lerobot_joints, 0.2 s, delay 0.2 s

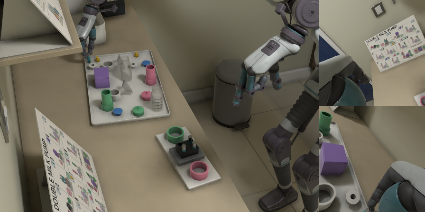R joints 114 73 -101 70 117 -45 -39, 769 -644 57, -1 0 -100, 91 42 -1, 0, tips 21 43 153, 24 72 155, 8 54 90. L joints 99 56 -34 120 69 -108 46, 645 295 413, 0 0 -100, -100 0 0, 83, tips 22 14 152, 22 -126 154, 8 -54 93. Torso joints 438. Base. Camera 1371 1058 1213, -38 -67 -64, -87 50 -1
{"right_j1.pos": 113.8, "right_j2.pos": 72.6, "right_j3.pos": -100.9, "right_j4.pos": 70.5, "right_j5.pos": 116.9, "right_j6.pos": -45.5, "right_j7.pos": -39.1, "right_grip.pos": 0, "right_thumb_x.pos": 21.5, "right_thumb_y.pos": 42.7, "right_thumb_z.pos": 153.0, "right_index_x.pos": 24.3, "right_index_y.pos": 71.6, "right_index_z.pos": 154.6, "right_middle_x.pos": 8.4, "right_middle_y.pos": 54.1, "right_middle_z.pos": 89.6, "left_j1.pos": 99.5, "left_j2.pos": 56.1, "left_j3.pos": -33.8, "left_j4.pos": 119.9, "left_j5.pos": 68.7, "left_j6.pos": -108.3, "left_j7.pos": 46.0, "left_grip.pos": 70, "left_thumb_x.pos": 21.5, "left_thumb_y.pos": 13.8, "left_thumb_z.pos": 151.9, "left_index_x.pos": 21.9, "left_index_y.pos": -125.5, "left_index_z.pos": 154.1, "left_middle_x.pos": 8.1, "left_middle_y.pos": -53.9, "left_middle_z.pos": 93.1, "t1.pos": 438.3, "forward.pos": 0.0, "left.pos": 0.0, "turn_left.pos": 0.0}

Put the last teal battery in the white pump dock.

{"right_j1.pos": 120.7, "right_j2.pos": 74.3, "right_j3.pos": -101.9, "right_j4.pos": 77.2, "right_j5.pos": 110.8, "right_j6.pos": -49.0, "right_j7.pos": -30.3, "right_grip.pos": 0, "right_thumb_x.pos": 22.6, "right_thumb_y.pos": 54.9, "right_thumb_z.pos": 149.2, "right_index_x.pos": 26.2, "right_index_y.pos": 58.8, "right_index_z.pos": 149.9, "right_middle_x.pos": 8.4, "right_middle_y.pos": 54.0, "right_middle_z.pos": 83.5, "left_j1.pos": 99.2, "left_j2.pos": 56.2, "left_j3.pos": -33.8, "left_j4.pos": 119.9, "left_j5.pos": 68.6, "left_j6.pos": -108.1, "left_j7.pos": 46.0, "left_grip.pos": 70, "left_thumb_x.pos": 21.5, "left_thumb_y.pos": 13.7, "left_thumb_z.pos": 151.9, "left_index_x.pos": 21.7, "left_index_y.pos": -129.6, "left_index_z.pos": 152.5, "left_middle_x.pos": 8.1, "left_middle_y.pos": -53.9, "left_middle_z.pos": 93.0, "t1.pos": 439.5, "forward.pos": -0.1, "left.pos": 0.0, "turn_left.pos": 0.0}
